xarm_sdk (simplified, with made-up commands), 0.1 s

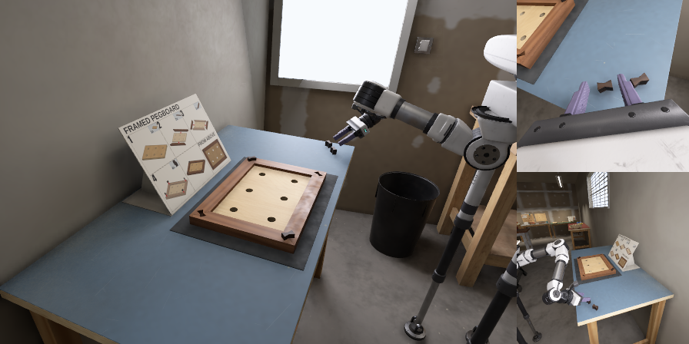R 591 -421 863, 77 21 -60, 26 -97 0, 52. Base. Camera 803 936 1407, 9 -88 -48, -99 -12 3
arm.set_servo_cartesian([591.0, -421.3, 863.0, -179.7, -52.9, 14.9])
arm.set_gripper_position(401)
base.move(0.0, 0.0, 0.0)

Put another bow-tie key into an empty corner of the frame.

arm.set_servo_cartesian([601.7, -417.5, 843.0, -180.4, -53.1, 15.5])
base.move(0.2, 0.1, 0.0)
